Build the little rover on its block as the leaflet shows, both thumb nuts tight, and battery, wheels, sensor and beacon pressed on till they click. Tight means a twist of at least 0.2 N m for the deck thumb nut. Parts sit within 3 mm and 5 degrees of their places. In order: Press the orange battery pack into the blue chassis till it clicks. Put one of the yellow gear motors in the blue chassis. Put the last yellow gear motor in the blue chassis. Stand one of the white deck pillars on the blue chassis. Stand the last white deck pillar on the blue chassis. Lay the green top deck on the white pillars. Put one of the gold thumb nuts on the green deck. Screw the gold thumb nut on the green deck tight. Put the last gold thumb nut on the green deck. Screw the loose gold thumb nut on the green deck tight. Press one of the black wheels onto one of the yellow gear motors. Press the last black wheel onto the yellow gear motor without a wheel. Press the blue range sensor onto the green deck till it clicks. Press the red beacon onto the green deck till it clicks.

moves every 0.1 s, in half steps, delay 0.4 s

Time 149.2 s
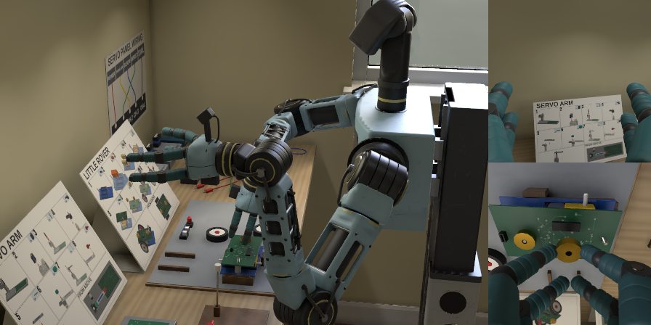C522 R497716668473596504492501400021t519481631i519518631m481510629r481491629e534665739 L460624569407507537537497593111t519566631i519434631m481434631r481566631e529694553

Rm500501500
R501498502498500501500t500506499i500492497m500497499r500503499
Rt500507498i500490496m500494498r500506498
R502502503
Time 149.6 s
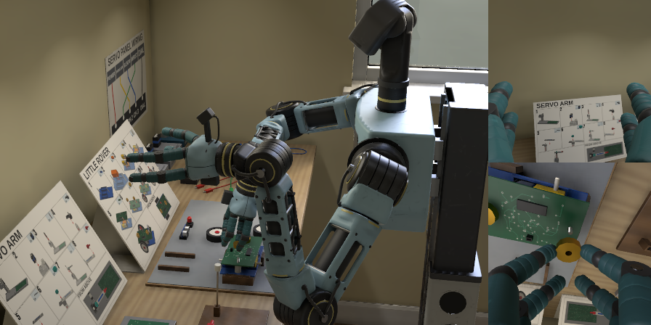C522 R494715658472596499509501400021t519480631i519518632m481514630r481487630e529664733 L460624569407507537537497593111t519566631i519434631m481434631r481566631e529694553

R502518503t500505498i500491497m500498499r500502499
R502534503497500500500t500504499i500493498m500501500r500499500
R502538503t500503499i500494498m500503501r500497501
R503534500m500503501r500497501
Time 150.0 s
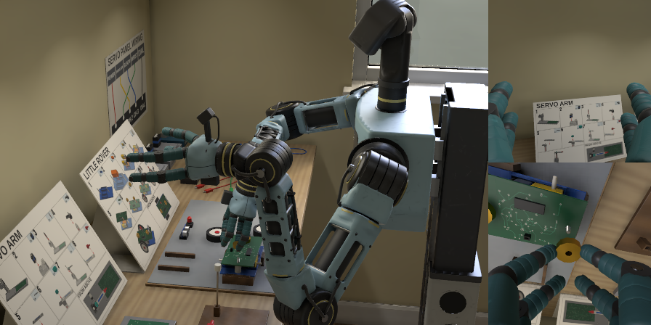C522 R493715658472596498509501400020t519481631i519518631m481512630r481489630e530664733 L460624569407507537537497593111t519566631i519434631m481434631r481566631e529694553

R501528502m500502501r500498501
R503524500t500505499i500492498m500499500r500501500
R503518500t500506498i500491497m500497499r500503499
hold
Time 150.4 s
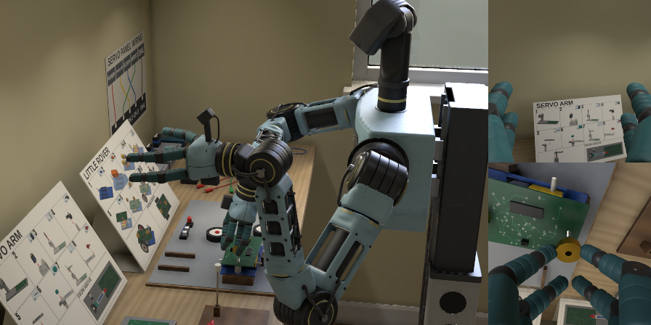C522 R493720658472596497509499400021t519480631i519518631m481511629r481490629e531667733 L460624569407507537537497593111t519566631i519434631m481434631r481566631e529694553

Rm500499499r500501499
Rt500504499i500492497m500501500r500499500
Ri500493498
Rt500505499i500492497
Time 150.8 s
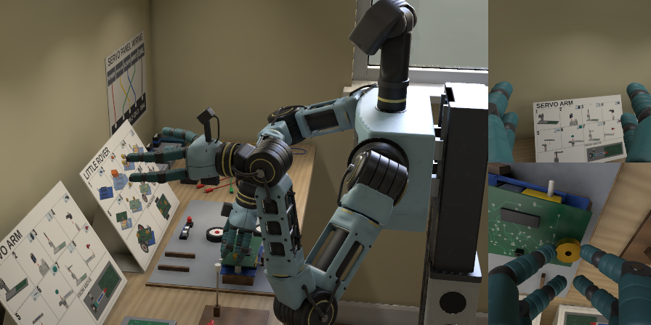C522 R493723658472596497509499400021t519481631i519517631m481511629r481490630e531668733 L460624569407507537537497593111t519566631i519434631m481434631r481566631e529694553

Rt500506499i500490497m500499500r500502500
Rt500507498m500498499r500502499
R502500503t500506498
Ri500492497m500500501r500499500
Rt500504499i500493498m500502501r500498501
Rr500497501
hold
Rm500502501
hold
R502500503t500502500i500496499m500501500
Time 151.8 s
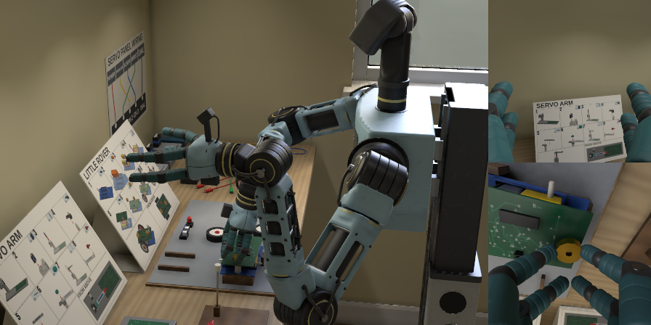C522 R493724658472596497509499400021t519481631i519518631m481510629r481490629e531668733 L460624569407507537537497593111t519566631i519434631m481434631r481566631e529694553

Rt500499500i500499500m500499500r500501500
Rt500498500i500502500m500501500r500498500
Rt500496500i500504500m500504500r500496500
Rt500492500i500508500m500511501r500488501
Rt500495500i500507499m500512501r500488501
Ri500504500m500510501r500490502
Rr500494501
R503490500r500496501
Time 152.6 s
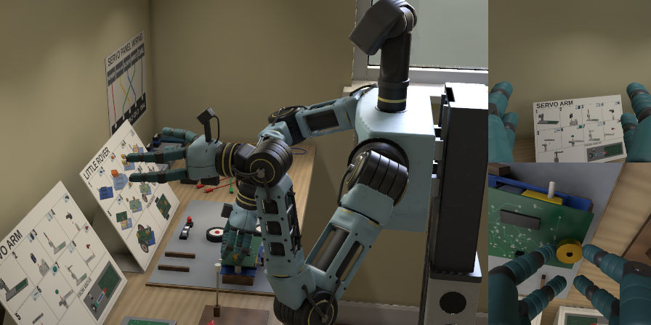C522 R493724659472596497509499400027t519478631i519521632m481514630r481487629e532668734 L460624569407507537537497593111t519566631i519434631m481434631r481566631e529694553

R503474500m500502500
R501470502
R501476502
hold
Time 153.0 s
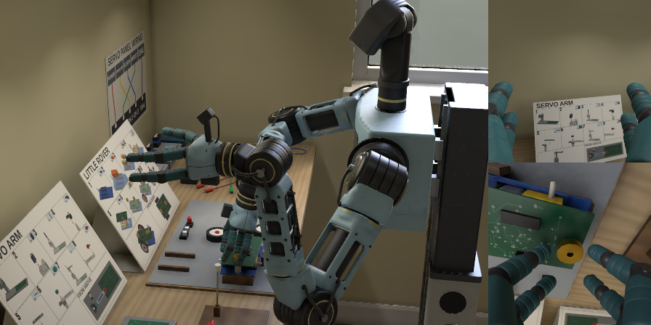C522 R493724659472596497509499400036t519474631i519526631m481524631r481476631e531668734 L460624569407507537537497593111t519566631i519434631m481434631r481566631e529694553

hold
hold
hold
R502498496501458494500t500505500i500494500m500495500r500505500
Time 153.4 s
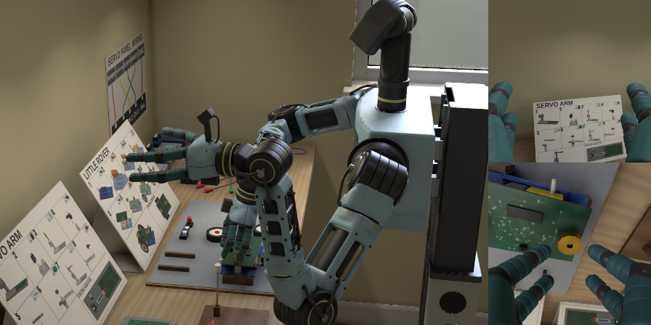C522 R493720659472596497509499400036t519474631i519526631m481526631r481474631e531667734 L460624569407507537537497593111t519566631i519434631m481434631r481566631e529694553

R503498493505418489500
R503498490507384485500t500505500i500494500r500505500
R506498488507372485500t500505500i500494500m500495500r500505500e491472501
R511500488508368487500t500505500i500494500m500495500r500505500e487470495
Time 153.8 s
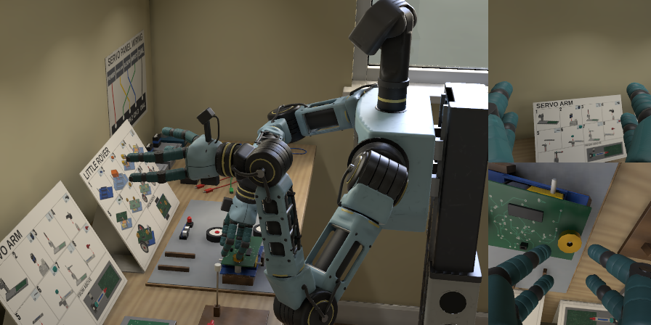C522 R494720658473596496513499401035t519475631i519525632m481525631r481475631e531667734 L460624569407507537537497593111t519566631i519434631m481434631r481566631e529694553

R514500488512368489500t500505500i500494500r500505500
R516500491514368492500t500505500i500494500m500496500r500505500
R519500492514368495500t500505500i500494500m500496500r500505500
R519500496510368498500t500505500m500496500r500505500
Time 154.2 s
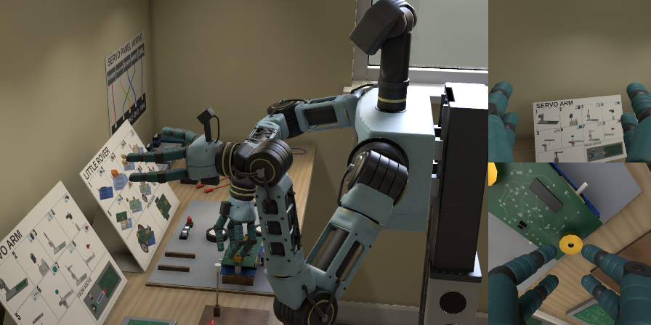C522 R495720656487598487572500431020t519481631i519518632m481519631r481481631e530662735 L460624569407507537537497593111t519566631i519434631m481434631r481566631e529694553

R520500501506368501500t500504500m500496500r500505500
R520500508501368502500m500496500
R521500509500368500500t500504498i500493497m500495498r500506497
R519504513500368500500t500501500i500499500m500498500r500501500e496486498
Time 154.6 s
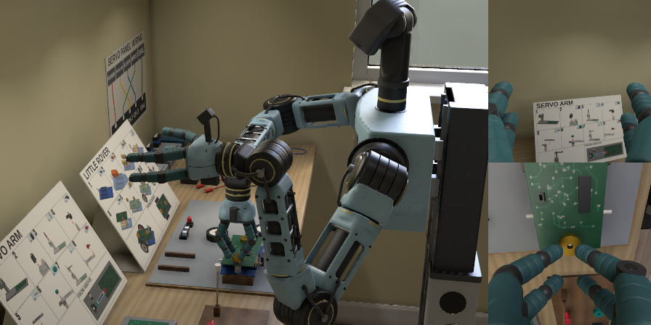C522 R497720655500599490600500497008t519487631i519512632m481515631r481487631e527659731 L460624569407507537537497593111t519566631i519434631m481434631r481566631e529694553

R516510513500374500500
R511516512498408501500m500500501
R506516505498456501500i500502500
R499512498500530500500
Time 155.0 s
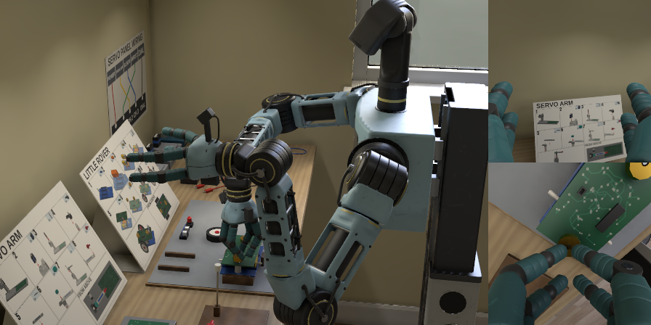C522 R500720656505600492581500558001t519491630i519508631m481511630r481491630e526658731 L460624569407507537537497593111t519566631i519434631m481434631r481566631e529694553

R494512492500592500500t499499500
R488510489500636497500
R483510490499654498500i500501501e504520499
R481510494499660498500t500498501e503518498
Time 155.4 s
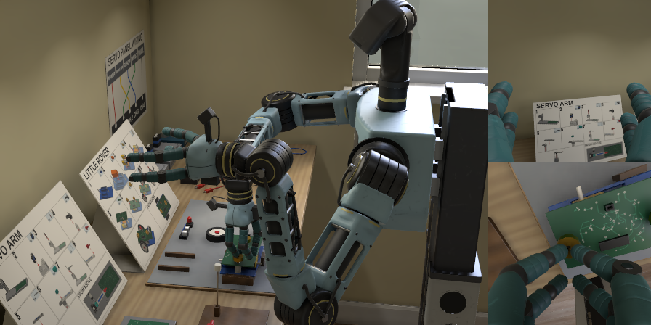C522 R501722657507600495546501589002t519491631i519509631m481510631r481490631e526657730 L460624569407507537537497593111t519566631i519434631m481434631r481566631e530694553

R479510498499660498500e504518499
R478510503499660498500e506518501
R479510508497660500500
R480510514498662501500t501497502i500502502
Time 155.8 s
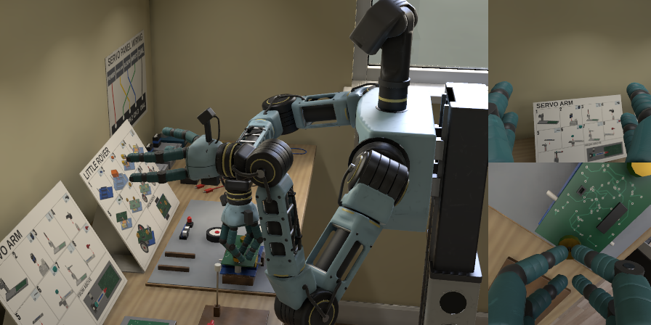C522 R499722655502600492596501528002t518491630i519509630m481510631r481490631e526659730 L460624569407507537537497593111t519566631i519434631m481434631r481566631e530694553

R483510517498662501500
R486510522498662501500
R491510526498660501500t501496502
R497510527500660503500e507522500
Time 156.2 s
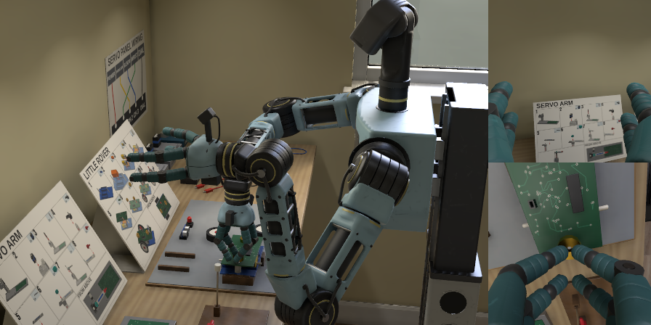C522 R495722655495600493582500443002t518491630i519510630m481510631r481490631e527662730 L460624569407507537537497593111t519566631i519434631m481434631r481566631e530694553

R501510526501660502500
R507512527501662502500t501495502
R511512526501662502500
R516512523501662502500
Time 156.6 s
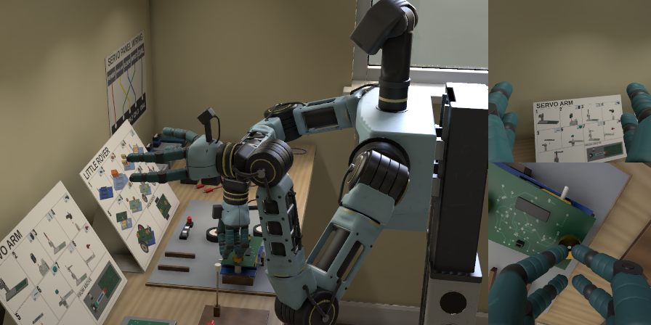C522 R493722658492600498519499402002t519491631i519510631m481510631r481490631e528664730 L460624569407507537537497593111t519566631i519434631m481434631r481566631e530694553

R521510519503660500500t500494502
R524510513503660500500e513536491
R526510509503660500500e512534489
R525510504503662500500e507518493
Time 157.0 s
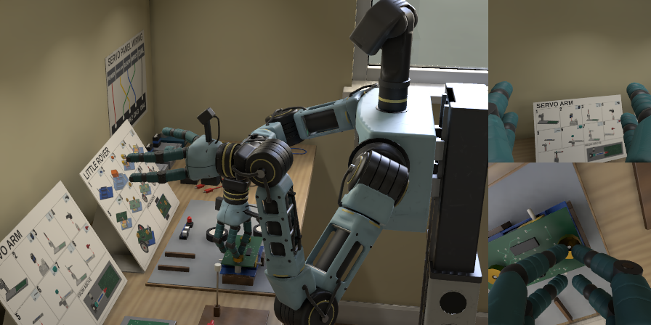C522 R494722662495600505428499431002t519491631i519510631m481510631r481490631e530670729 L460624569407507537537497593111t519566631i519434631m481434631r481566631e529694553

R526510499504662499500i500503502e507518493
R524510493503660498500i500504502e502506496
R522510489503660498500t500494501e504512495
R517512486502660499500e509522491
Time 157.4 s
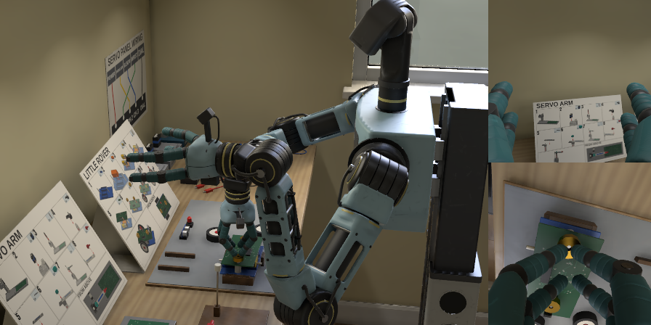C522 R497722663500600507400500501002t519491631i519509631m481510631r481490631e531674728 L460624569407507537537497593111t519566631i519434631m481434631r481566631e529694553

R513510484503652498500i500505502e514532488
R510510486500612497500t500495502e512528489
R507510493500564497500t500496502i500507502
R505510497
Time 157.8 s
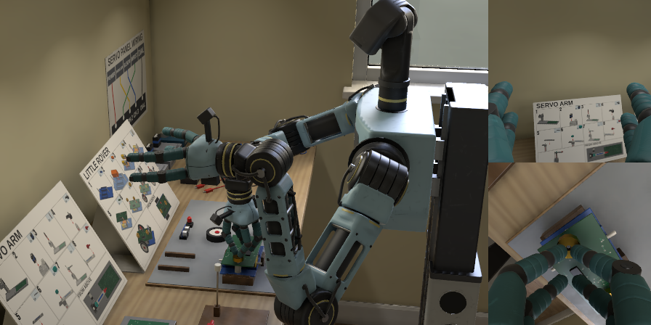C522 R501722662506600504437501578002t519490631i519508631m481510631r481490631e532675728 L460624569407507537537497593111t519566631i519434631m481434631r481566631e529694553

Ri500507502
Rt500496502i500507503
Ri500507503
R502504506500476497500i500508503
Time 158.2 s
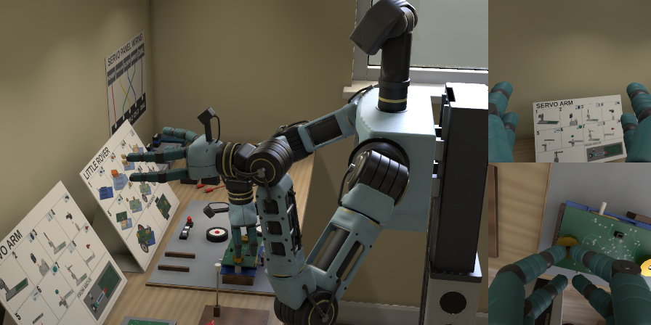C522 R502722660507600500491501600002t519489631i519508630m481510631r481490631e533679727 L460624569407507537537497593111t519566631i519434631m481434631r481566631e529694553

R499494513500432497500e486472508
R497490520502388499500e478448513
R492494520502362499500t499496502e476442514
R489498520500352500500t500501500i500499500e481450511
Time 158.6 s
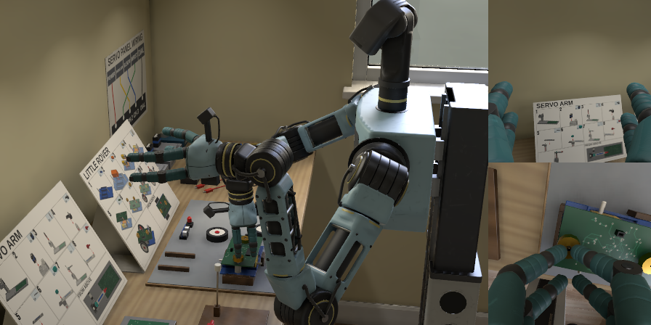C522 R502722660507600500490501599002t519490631i519509631m481510631r481490631e533679726 L460624569407507537537497593111t519566631i519434631m481434631r481566631e529694553

R485500518500348500500t500504499i500495498e486460508
R482500513500348500500t500504498e489466508
R480500507500348500500e489468505
R480500502500348500500e490470502
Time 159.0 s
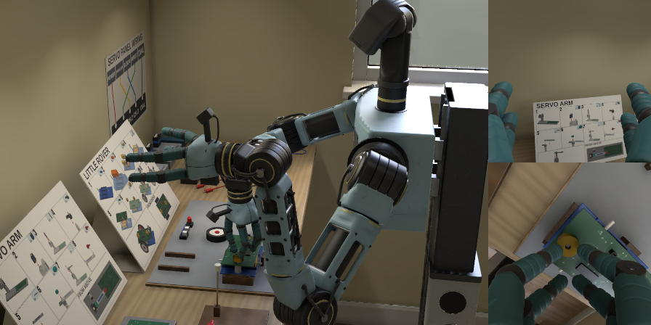C522 R500721662506600506430500571013t518486633i519516633m481510631r481490631e530671728 L460624569407507537537497593111t519566631i519434631m481434631r481566631e529694553

R479498498500348500500e492470506
R481498494500348500500i500499500
R483498490500348500500
R487500485500346500500
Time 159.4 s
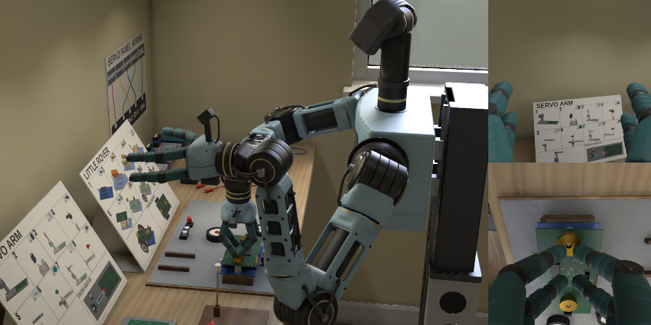C522 R497722664499600508400500494005t518490631i519511631m481510631r481490631e528666730 L460624569407507537537497593111t519566631i519434631m481434631r481566631e529694553

R490500482500346500500
R496500481500346500500
R499498478498348501500
R505498479498348501500
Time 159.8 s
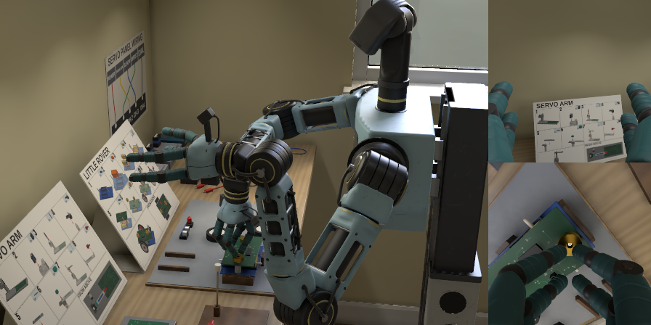C522 R494721662494600506431500427004t518490631i519510631m481510631r481490631e527663730 L460624569407507537537497593111t519566631i519434631m481434631r481566631e529694553

R508500480498348501500
R515500482500348500500
R517498486500348500500
R521498488500348500500
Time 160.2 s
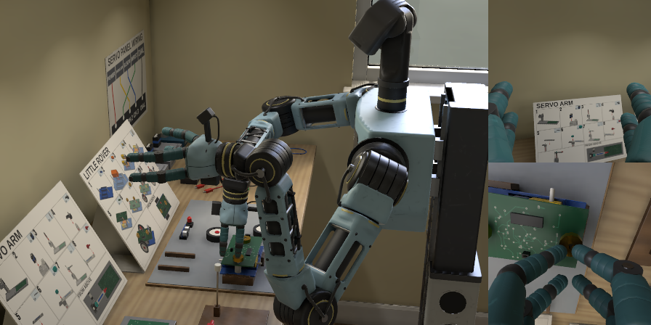C522 R493721658492600498521499402004t518490631i519510631m481510631r481490631e527660730 L460624569407507537537497593111t519566631i519434631m481434631r481566631e529694553

R521500492498348501500e496486498
R525500497498346501500e496486498
R524498503498346501500e496486498
R525500507500346500500e496488498
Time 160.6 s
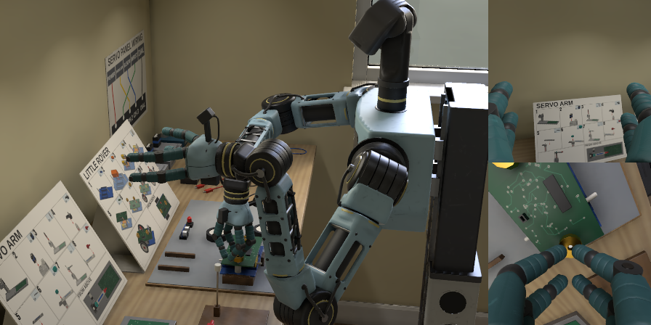C522 R495721656495600493582500442004t518490631i519510631m481510631r481490631e526658730 L460624569407507537537497593111t519566631i519434631m481434631r481566631e529694553

R522504511500348500500e497488500
R518508512500374500500
R511512509500420500500
R502512503500488500500
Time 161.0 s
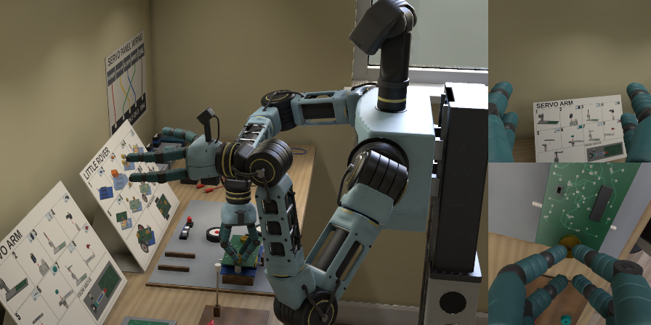C522 R499722655503600492594500534004t518490631i519510631m481510631r481490631e526656730 L460624569407507537537497593111t519566631i519434631m481434631r481566631e529694553

R495512496500560500500
R488512494499616498500t500499501
R483510493499646498500i500498499
R480510497499658498500e504516502
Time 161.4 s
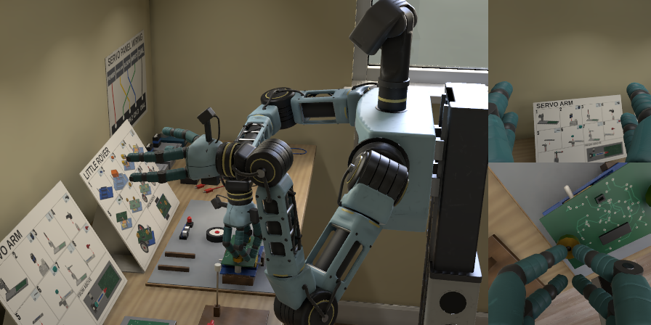C522 R501722656506600494563501577004t519491630i519511632m481510631r481490631e525654730 L460624569407507537537497593111t519566631i519434631m481434631r481566631e529694553

R478510501499660498500t500498502e503514500
R479510505499660498500i500497499
R481510511499660498500t501497502i500496499
R482510515497662500500
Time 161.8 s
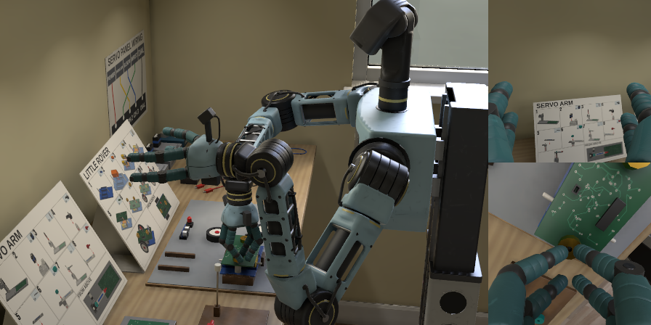C522 R498722655501600492598501520004t518491630i519512632m481510631r481490631e526657730 L460624569407507537537497593111t519566631i519434631m481434631r481566631e529694553

R485512520498662501500t501496503i500495499
R490512524498662501500i500495498
R494512526498662501500t500495503i500494498e506522498
R498512526498660501500e507522500
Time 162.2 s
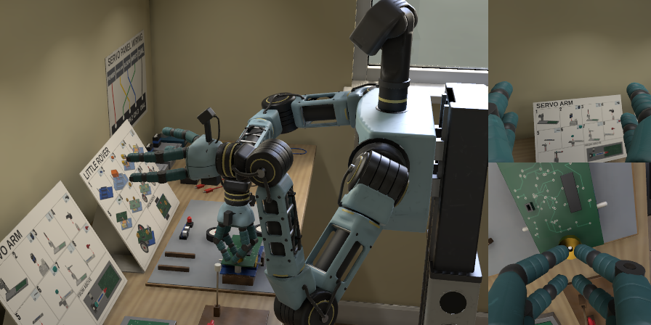C522 R495722655495600493584500446004t518492630i519512632m481510631r481490631e526658730 L460624569407507537537497593111t519566631i519434631m481434631r481566631e529694553

R504512527498660501500t500494502i500493497e507522500
R510512525500660503500e507522500
R514512524501662502500t500493503i500493497e506516501
R517512520501662502500t500493503i500492497
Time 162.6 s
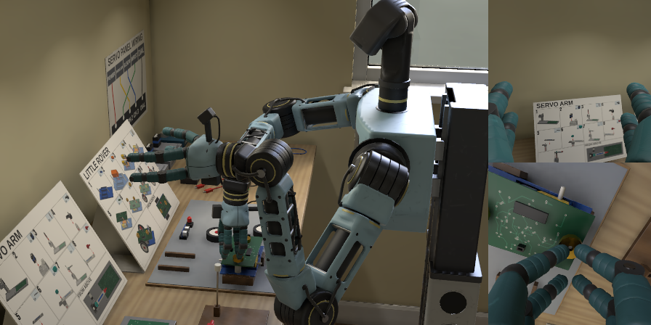C522 R493722659492600500500500400004t519492631i519512632m481510631r481490631e527662730 L460624569407507537537497593111t519566631i519434631m481434631r481566631e529694553

R521512517501662502500
R524512513501662502500i500492497
R525512507503660500500t500493503
R526512502503660500500i500492497e511536492
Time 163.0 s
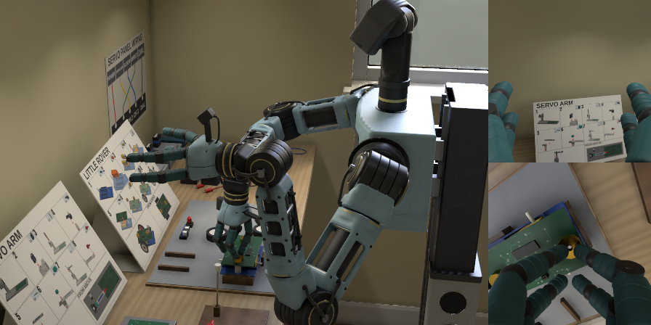C522 R495722662495600506422500437004t519491631i519512631m481510631r481490631e528664730 L460624569407507537537497593111t519566631i519434631m481434631r481566631e529694553

R527512496504660499500t499494503e513536491
R525512490504662499500e513536491
R521512485503662498500
R515512482503662498500i500501500
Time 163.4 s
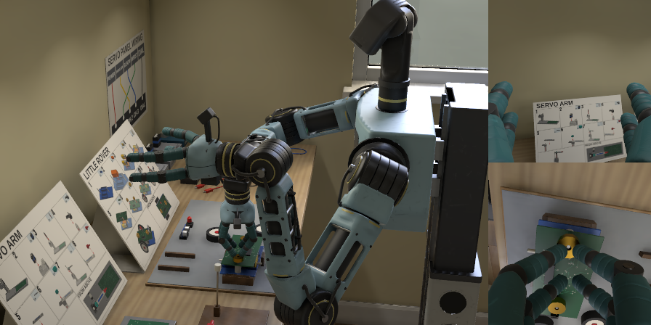C522 R498722663501600507400501509004t519490631i519511631m481510631r481490631e529668729 L460624569407507537537497593111t519566631i519434631m481434631r481566631e529694553

R509514481503660498500i500504502
R506514484503634498500t501493502i500505502
R505514489503588498500
hold
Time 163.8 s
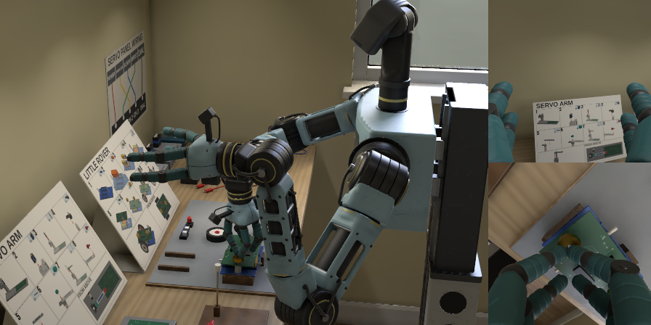C522 R501722661507600502454502589000t518490631i519505629m481510631r481490631e532675728 L460624569407507537537497593111t519566631i519434631m481434631r481566631e529694553

hold
hold
Rt501493502i500503501
R501510504502494499500
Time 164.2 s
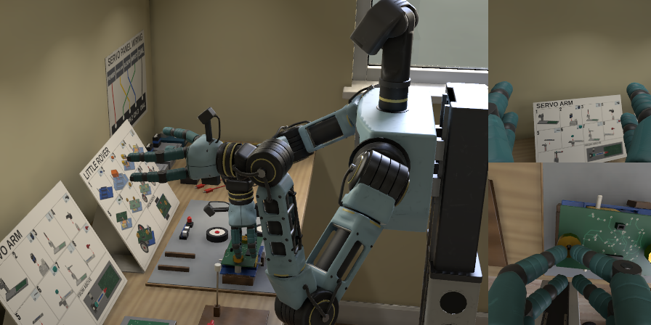C522 R502722659508600498510502599002t518490631i519508631m481510631r481490631e534680726 L460624569407507537537497593111t519566631i519434631m481434631r481566631e529694553

R500500510502452499500
R500490517502404499500i500504501e484468509
R495492521502366499500t501494503e481458511
R493496522502350499500i500501501e481456511
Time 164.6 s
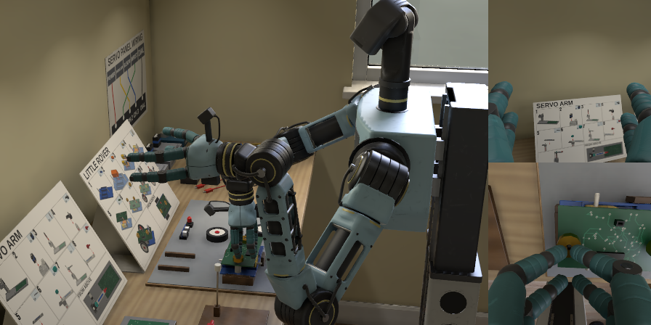C522 R502722658508600498512501599002t518490631i519508630m481510631r481490631e534680726 L460624569407507537537497593111t519566631i519434631m481434631r481566631e529694553

R489498520500346500500t500504499i500499500e484462509
R485500518499344498500t499506498e487464509
R482500513499342498500e487464509
R480500509500342500500
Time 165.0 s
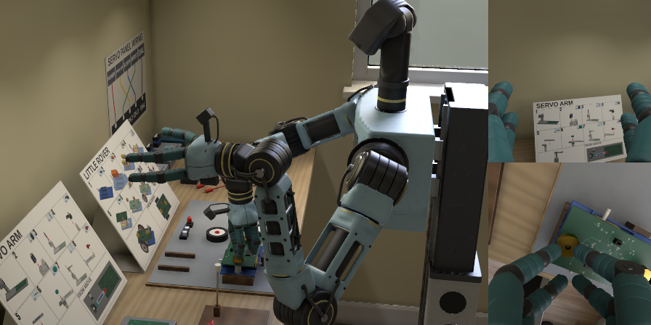C522 R501721661507600503462500592011t519484633i519511631m481510631r481490631e532676727 L459624569407507537537497593111t519566631i519434631m481434631r481566631e529694553

R479500505500342500500
R480498499500342500500
R481498494500342500500
R482498488498342501500e492468506
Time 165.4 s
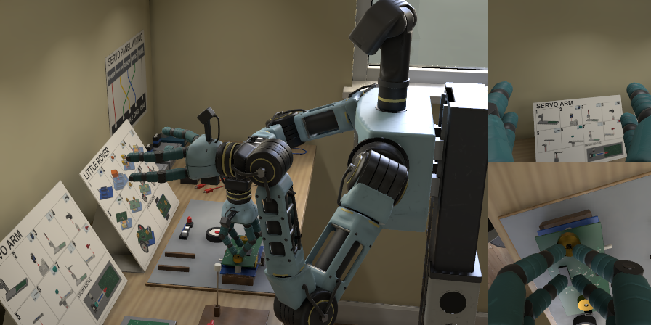C522 R498722663501600508402500519005t519489632i519511631m481510631r481490631e529669729 L460624569407507537537497593111t519566631i519434631m481434631r481566631e529694553

R487500485500342500500
R490498482500342500500
R495498479500342500500
R499498478498342501500
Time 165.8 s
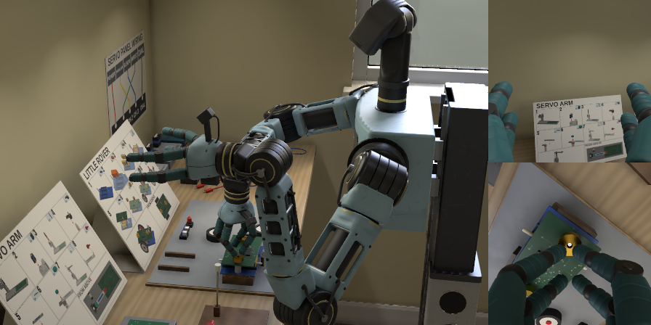C522 R495722663494600506424500436005t519489631i519511631m481510631r481490631e528664730 L460624569407507537537497593111t519566631i519434631m481434631r481566631e529694553

R504498478498344501500
R511500480498344501500e496480501
R515500482500342500500
R517498486500342500500
